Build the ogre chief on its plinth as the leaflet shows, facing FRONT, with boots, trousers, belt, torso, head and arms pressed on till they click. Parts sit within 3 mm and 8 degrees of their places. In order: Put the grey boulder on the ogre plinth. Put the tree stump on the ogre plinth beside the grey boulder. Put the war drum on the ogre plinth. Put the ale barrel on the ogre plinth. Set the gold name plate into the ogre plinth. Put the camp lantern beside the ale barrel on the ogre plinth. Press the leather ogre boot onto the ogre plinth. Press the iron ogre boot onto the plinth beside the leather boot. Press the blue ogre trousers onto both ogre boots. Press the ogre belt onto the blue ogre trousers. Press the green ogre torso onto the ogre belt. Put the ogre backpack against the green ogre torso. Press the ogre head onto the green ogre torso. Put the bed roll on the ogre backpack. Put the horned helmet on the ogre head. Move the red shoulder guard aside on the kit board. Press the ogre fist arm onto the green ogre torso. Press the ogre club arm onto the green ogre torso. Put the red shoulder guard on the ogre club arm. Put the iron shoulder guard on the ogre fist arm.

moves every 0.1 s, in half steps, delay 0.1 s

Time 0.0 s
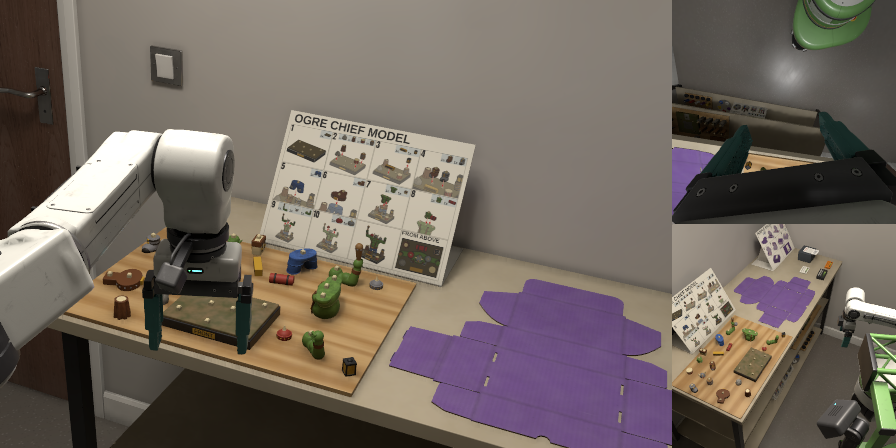C526 R467642452500600500400500499094e429590375

hold
R500496500
R500486500e500488500
R500474500e500474500
R500464500e500462500
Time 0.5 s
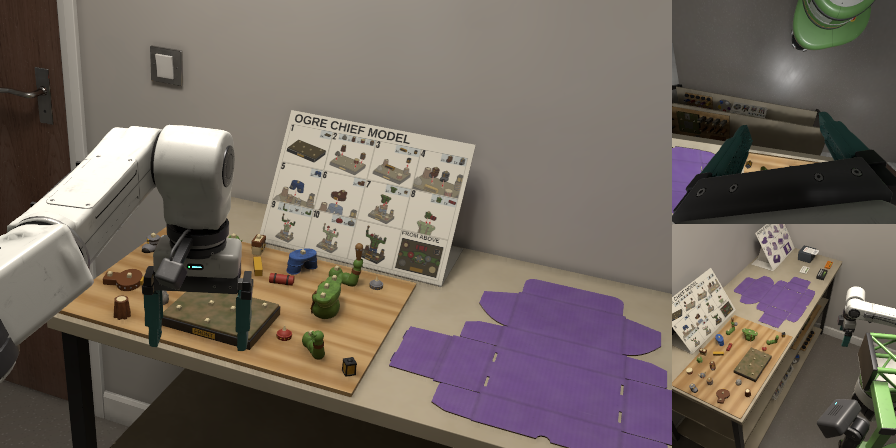C526 R467640452500600500400500499094e429589375

R500454500e500458500
R500448500e500454500
R500450500e500454500
R500452500e500454500
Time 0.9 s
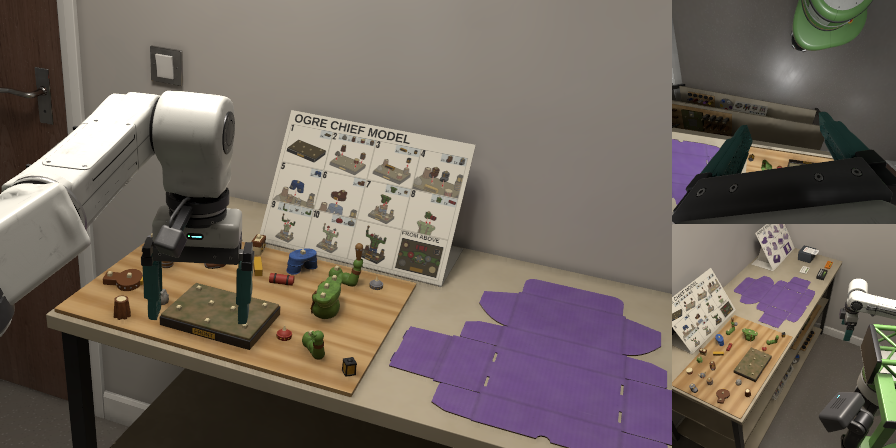C526 R467630452500600500400500499094e429580375

R500454500e500454500
R500456500e500456500
R500458500e500458500
R500458500e500458500
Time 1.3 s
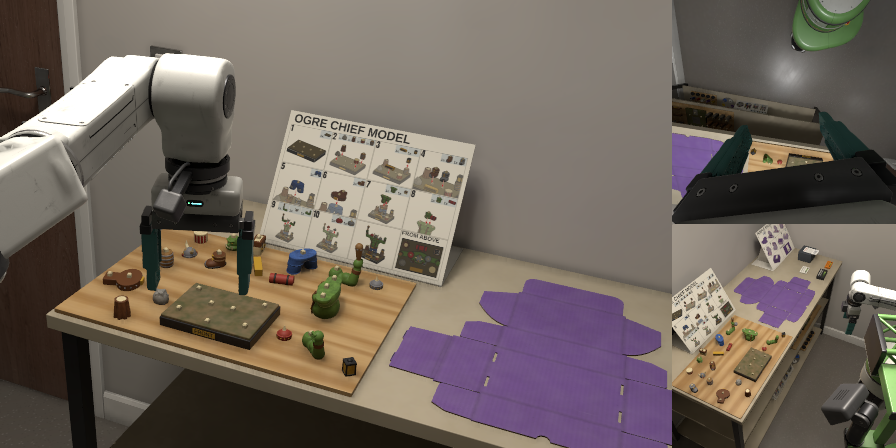C526 R467621452500600500400500499094e429570375

R500458500e500458500
R500460500e500458500
R498460501e500458500
R498456501e500458500
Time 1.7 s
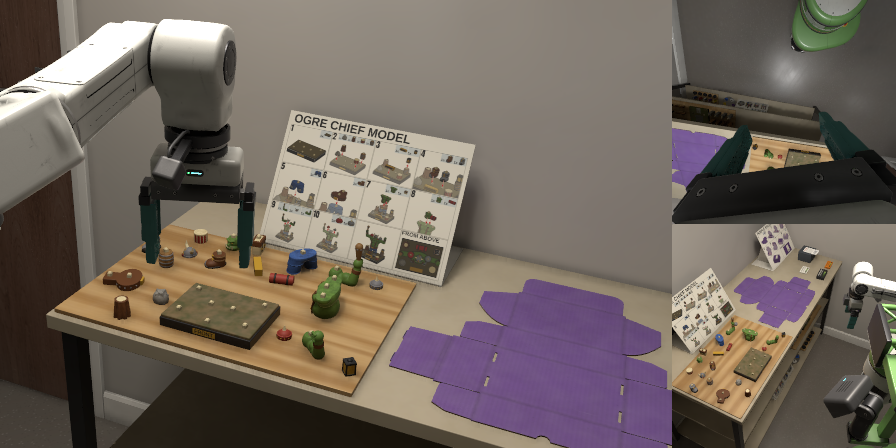C526 R467611452500600500400500499094e429561375

R500456500e500458500
R500460500e500460500
R500466500e499462498
R499476498e501470498
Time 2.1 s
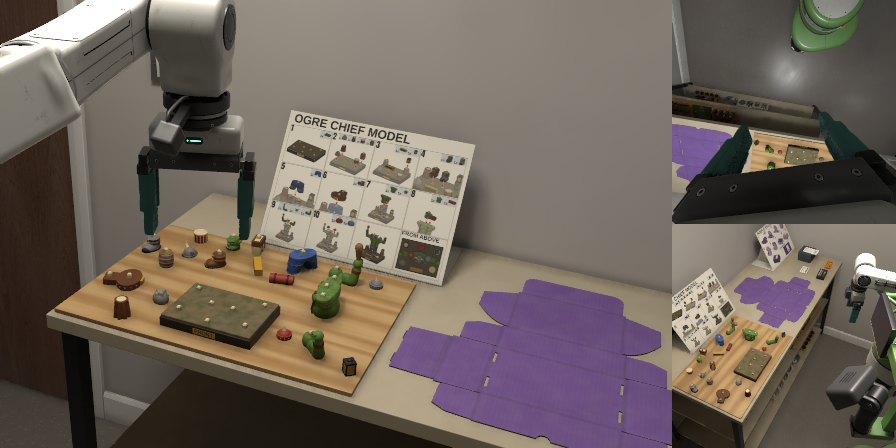C526 R467603452500600500400500499094e429552375

R499488498e499484496
R500496500
hold
hold
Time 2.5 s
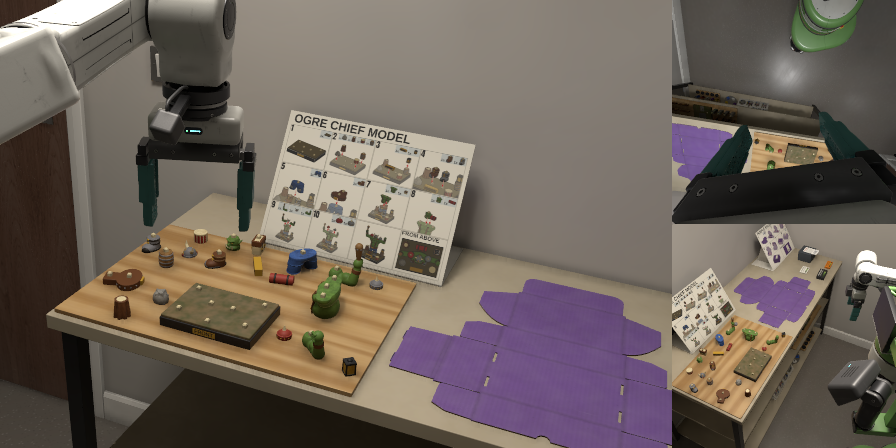C526 R466600452500600500400500499094e429549375

hold
hold
B502496500
B508489500
B514481499
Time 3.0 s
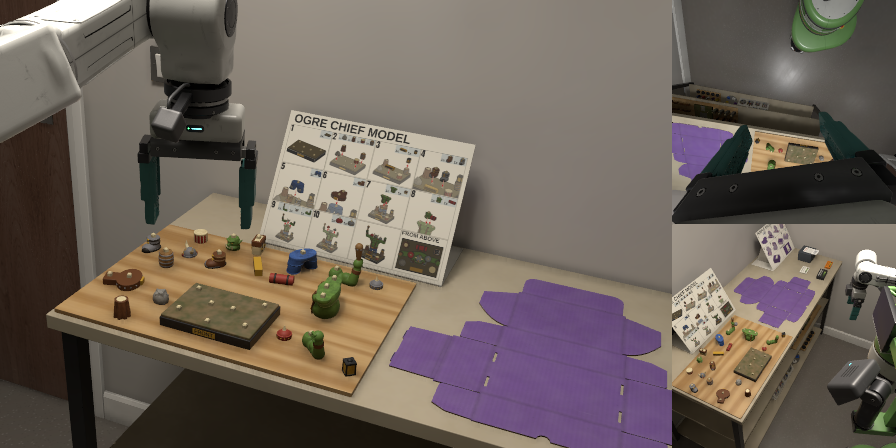C526 R468600452500600500400500499094e430548375

B519473499
B524465499
B529459499
B533454499
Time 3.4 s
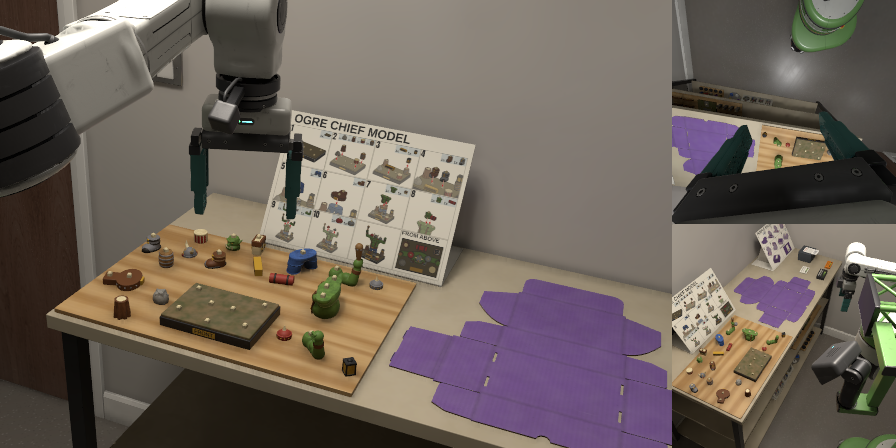C526 R482600462500600500400500499094e442548383

B535450499
B537448499
B537447499
B536448499
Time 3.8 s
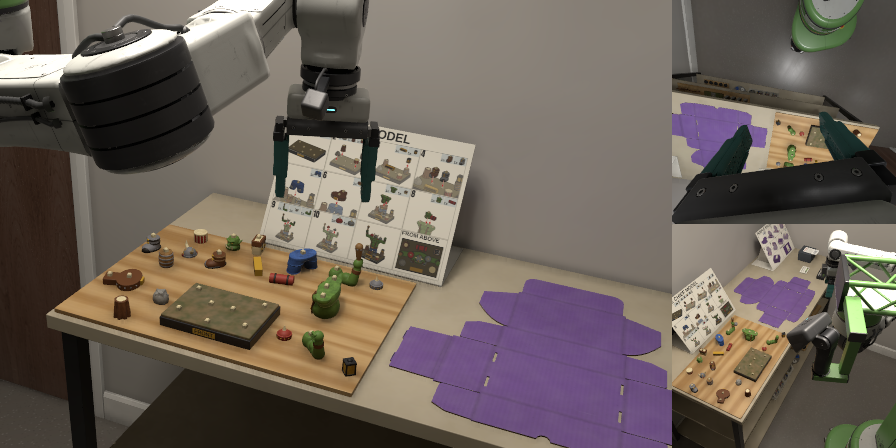C526 R504600478500600500400500500094e464548399

B534451498
B531455498
B528461499
B523468500
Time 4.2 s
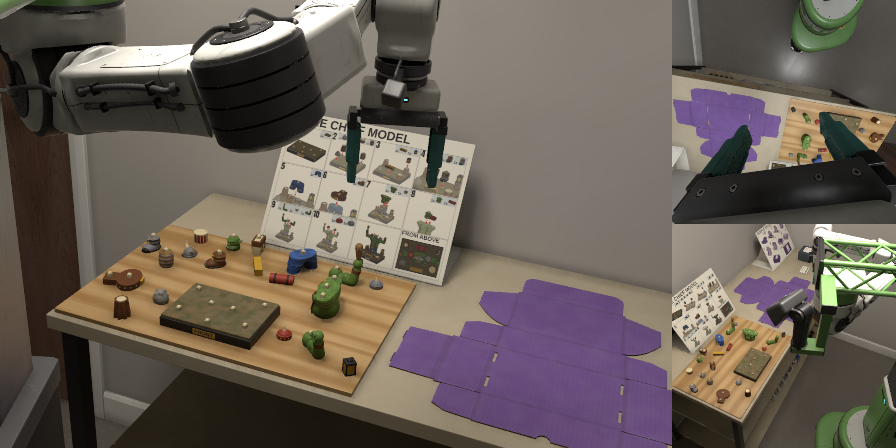C526 R526600492500600500400500500094e486548414

B517476500
B511484499
hold
hold
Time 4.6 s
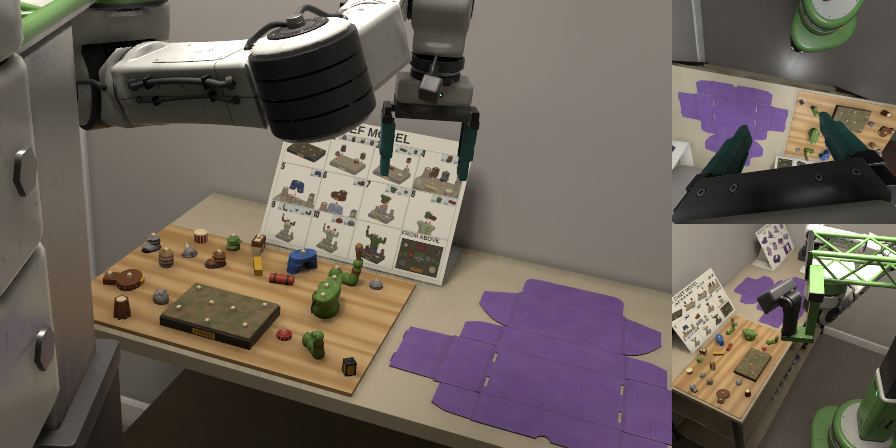C526 R536600499500600500400500500094e497548422

hold
hold
hold
hold
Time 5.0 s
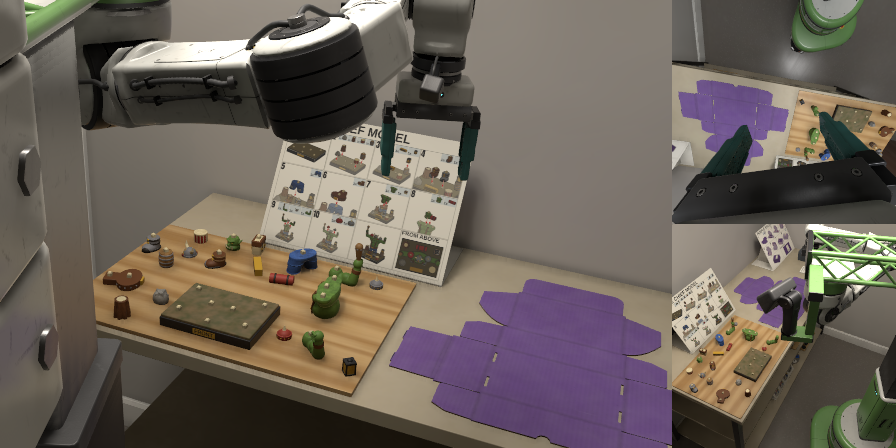C526 R535600499500600500400500500094e497548422

B500500500
R501502504
R505504509501500498500
R507506517503498497500e506496507
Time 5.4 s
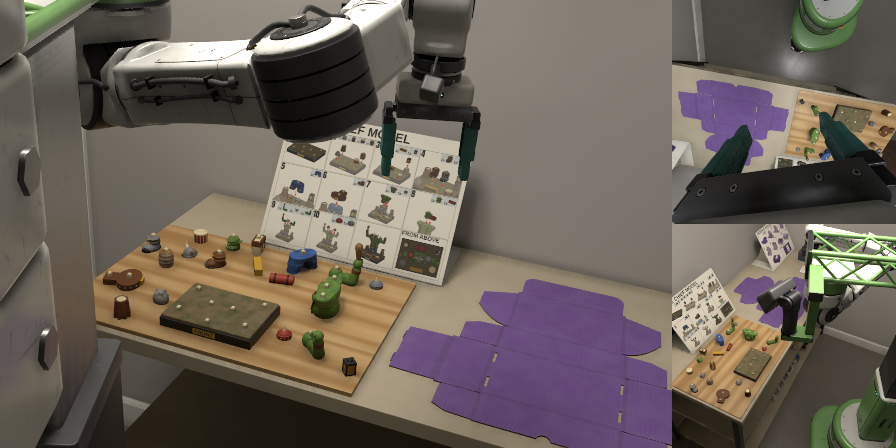C526 R536600499500600500400500500094e497548422

R509510524503498495500e510492512
R513514532504496493500e513494515
R515518539506496492500e515496517
R517520547508494492500e518494520
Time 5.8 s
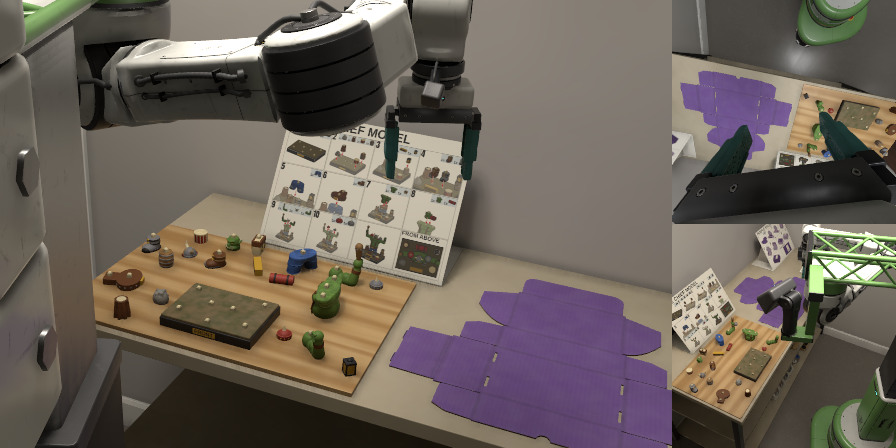C526 R538602504504600502400504499094e499548424

R518522555509492489500e519492524
R517526562511492488500e520490528
R515528568513490488500e523494531
R513528575513488486500e526494534
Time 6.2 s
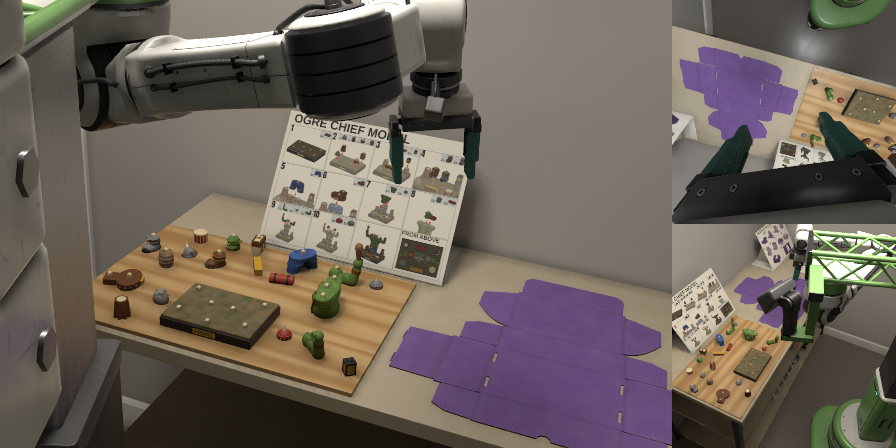C526 R541607515510599509401511494094e504546430

R508528581515484485500e525490539
R502530587517482487500e524488541
R495530593520478488500e525488545
R486530597520474488500e526488549
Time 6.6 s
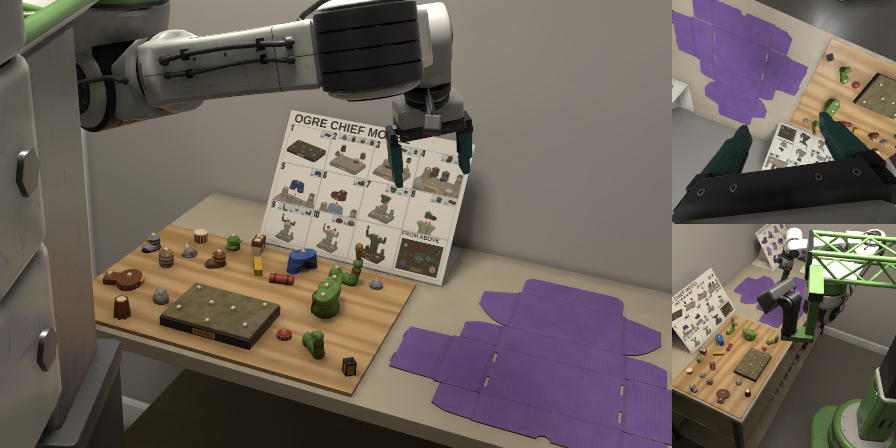C526 R543615535519596523404523483094e510544438

R474530599522472490500e524488549
R460530601523468492500e524486554
R447530598523464493500e521484559
R431530592522460498500e519484559
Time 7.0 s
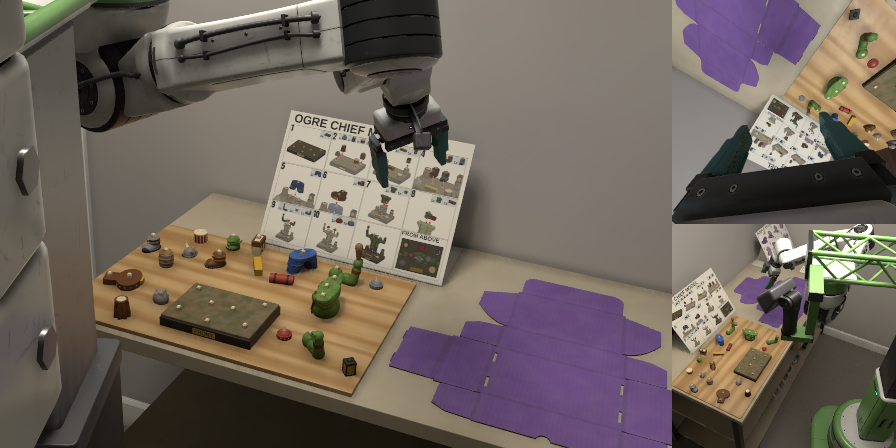C526 R537621556518589541412533467094e515541450

R412528585523456502500e517486562
R395526578522452504500e516484564
R376524568521448509500e515486567
R356514564523442514500e514494571
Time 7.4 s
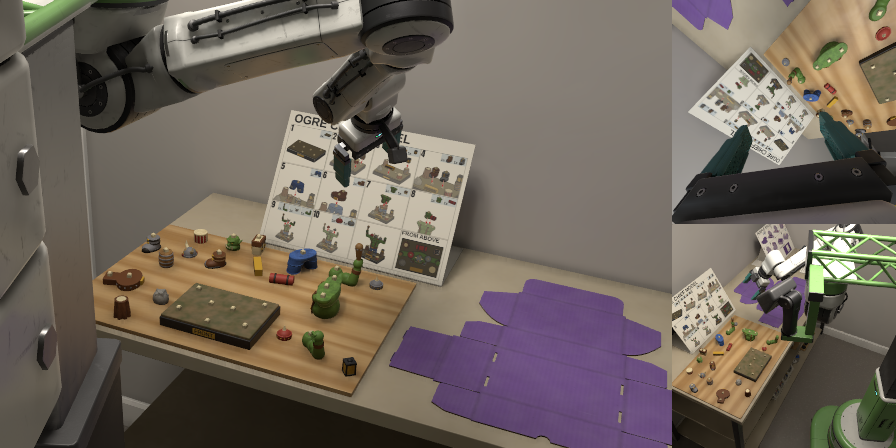C526 R518627574500582558426539445094e519538464

R341496562525440516500e515504568
R336476559528442517500e516518564
R336462551528444517500e517528560
R339450539526446520500e516536558
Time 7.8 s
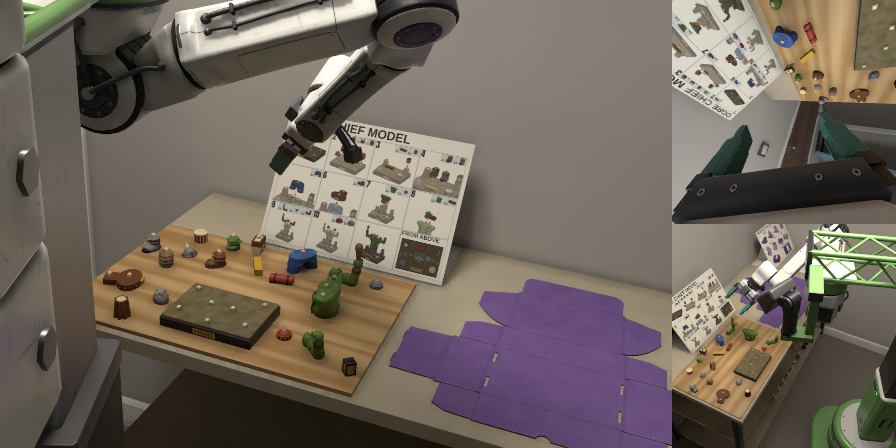C526 R484626587466568564449544426094e522539478

R339444525524446520500e514540558
R341444503522442519500e512542557
R346446483519440515500e508538558
R359454463514438513500e505540561
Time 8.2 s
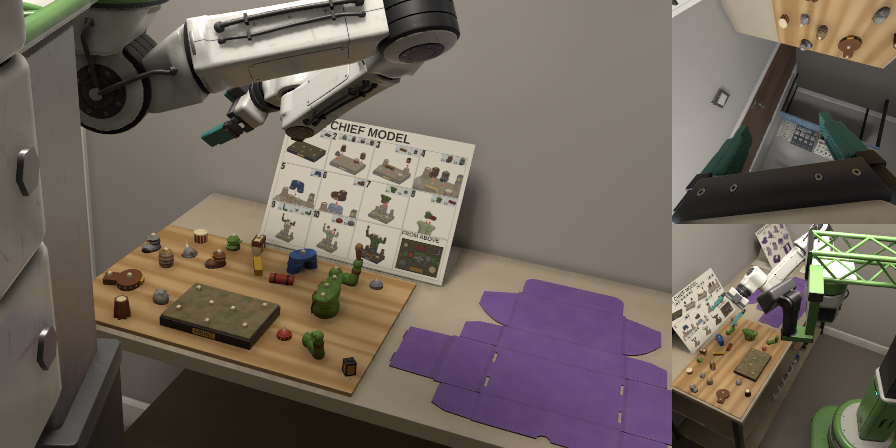C526 R450614591433552553475552418094e525546490

R373468447508438508500e503540562
R392484433503440503500e497540563
R410500426501442496500e495538562
R430514422499444490500e492538560
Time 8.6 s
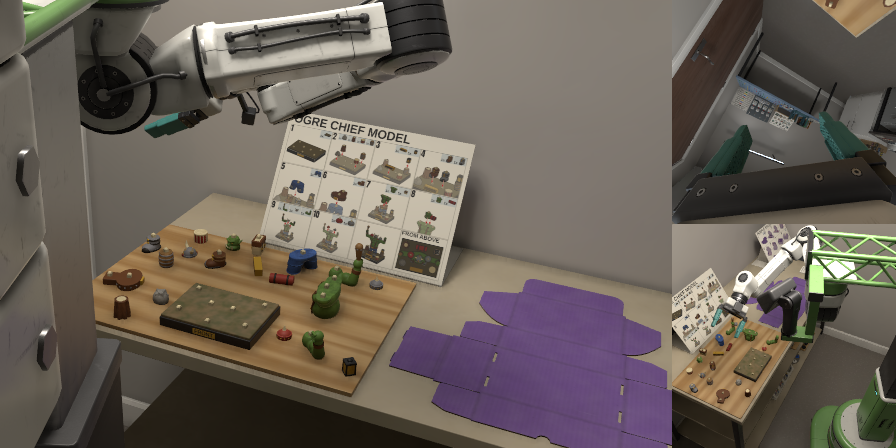C526 R425609579414547521510556417094e526553503

R450528427499448484500e490536559
R468540432498452478500e487534558
R484548444498456471500e485532558
R496554457501462466500e483534557
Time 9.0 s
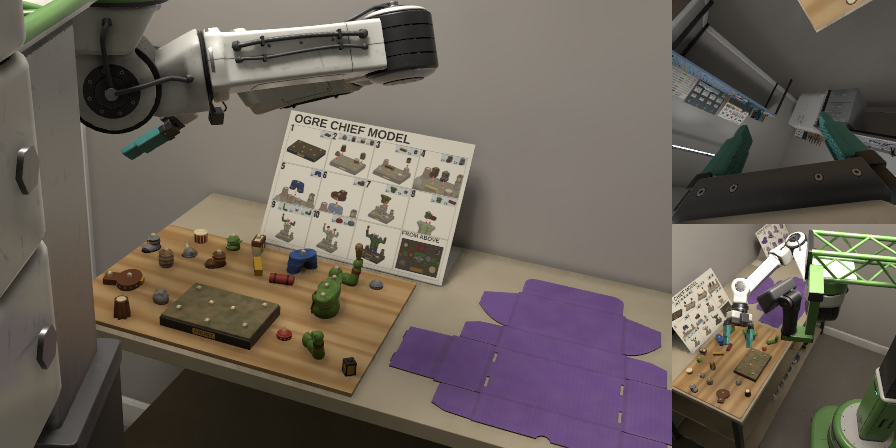C526 R415616563420558490546551427094e524561515

R508558471502470464500e480528554
R516560483504476463500e479524550
R521558494506480463500e482524547
R524554506508484462500e480526545
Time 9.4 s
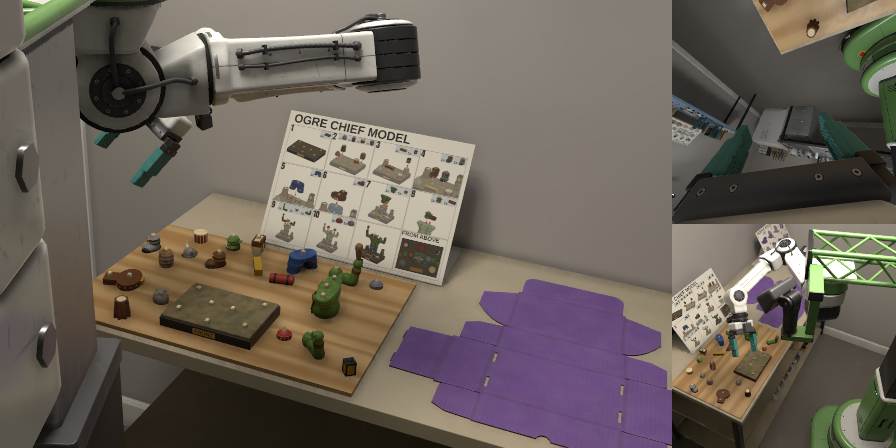C526 R417629558441577476572536441094e520567526

R528550517510488462500
R528546525512494463500
R529540529514498467500
R528534532512500470500
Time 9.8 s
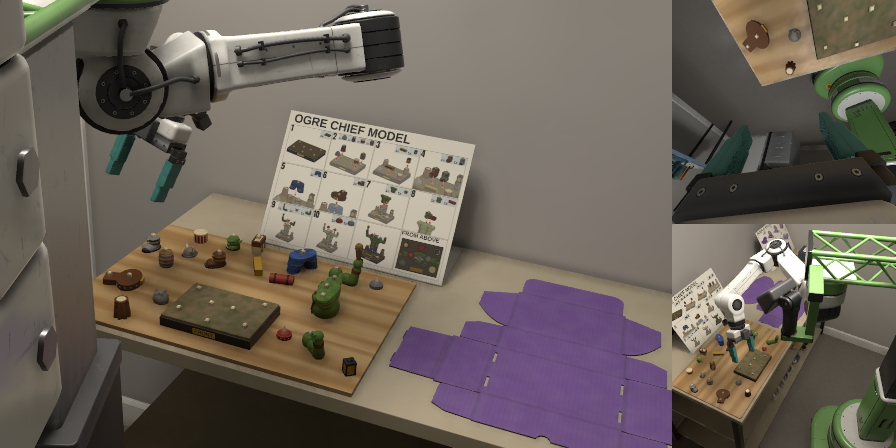C526 R423640562466592479583520449094e515566536

R524528535513500471500
R521524536515502473500
R520520534514504477500
R516514533514506482500
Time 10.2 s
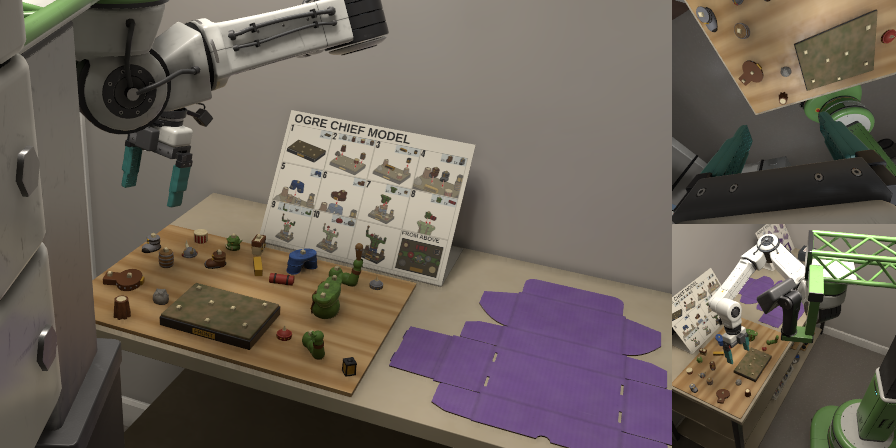C526 R428646569485598489586507449094e508558545

R514512529512506484500e510592499
R511508524510504485500e527688478
R513508523509506487500e512638484
R507504519507506490500e493540504
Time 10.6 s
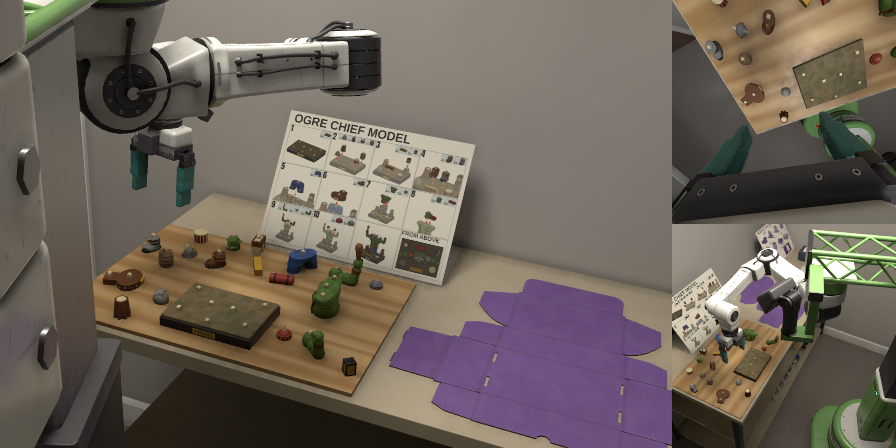C526 R431648575495600497584502446094e509575546

R503502512e494498508
R502502506503500497500e499502502
hold
hold
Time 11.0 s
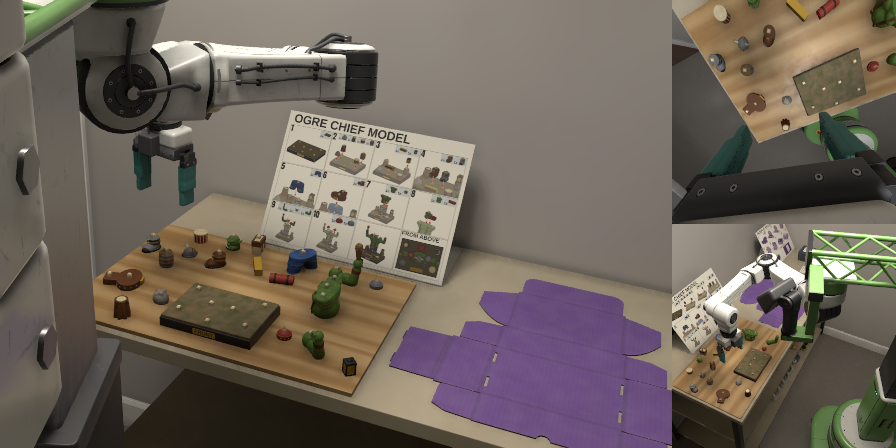C526 R432649578500600500583500445094e508580546

hold
R499512498500500500460
R499530496500500500460
R498558494500500500460
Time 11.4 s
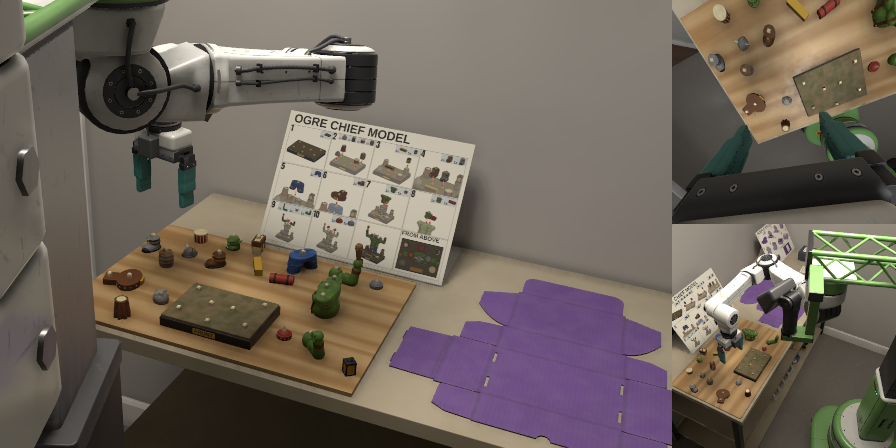C526 R432651577500600500583500445094e508581546

R497580490
R497592490
R497596488500498500464
R497596488
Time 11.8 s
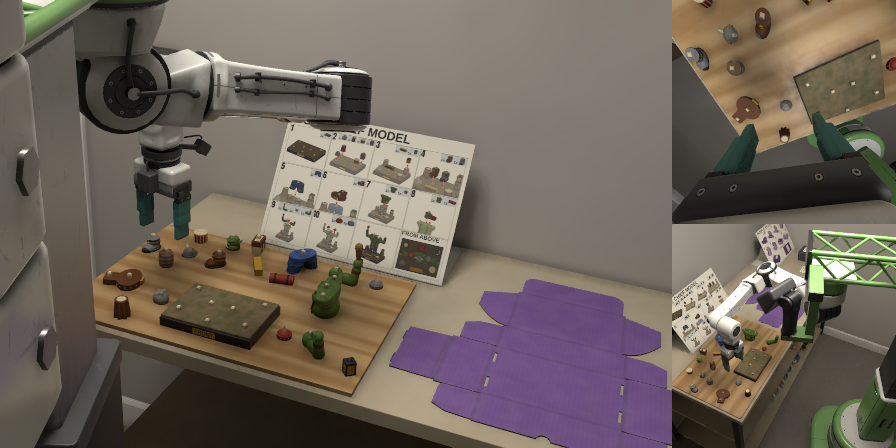C526 R432668576500600500583500445072e506590546

R497592490
R498578492
R496562493
R496540495500498500500
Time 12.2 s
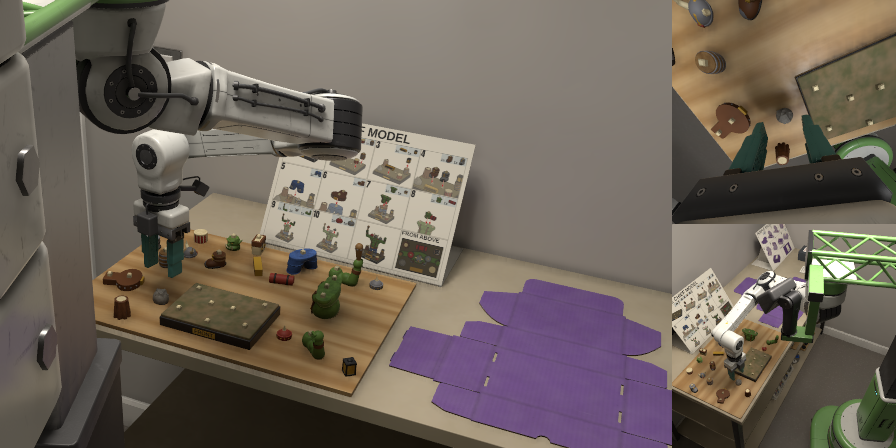C526 R431687574500600500584500445049e504601544

R499522498
R501510498
R499504498
hold
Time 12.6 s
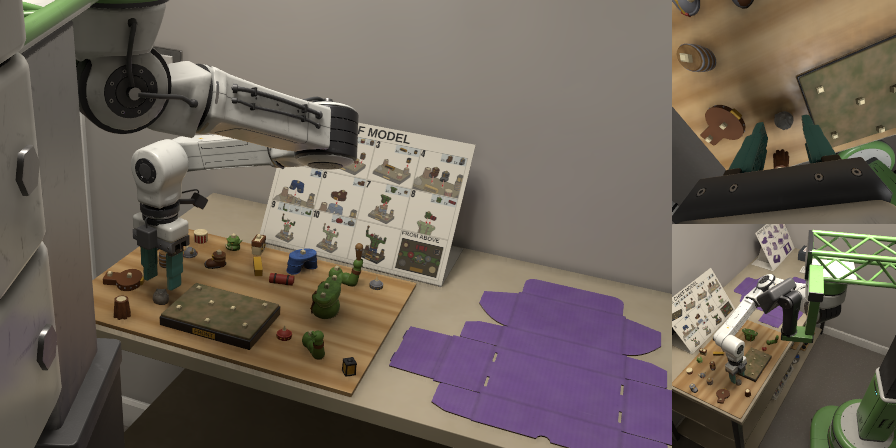C526 R431691573500600500584500446049e502604544

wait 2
R499506498500502500500
R497516497500504500500
R495530495500504500500
R496540495502504499500
